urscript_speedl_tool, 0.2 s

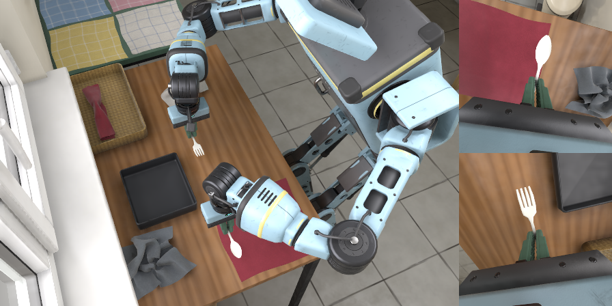R -115 1072 808, 1 100 -1, -93 0 -38, 6. L -4 1066 488, 5 100 -9, -92 1 -38, 6. Base. Camera 1148, 0 83 56, 100 0 0

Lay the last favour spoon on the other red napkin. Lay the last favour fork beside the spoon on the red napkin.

speedl(in_tool([0.000, 0.000, 0.000, 0.00, 0.00, 0.00]), a=5) # right
rq_move(241) # right
speedl(in_tool([0.000, 0.000, 0.000, 0.00, 0.00, 0.00]), a=5) # left
rq_move(242) # left
set_base([-0.144, 0.019, 0.00])
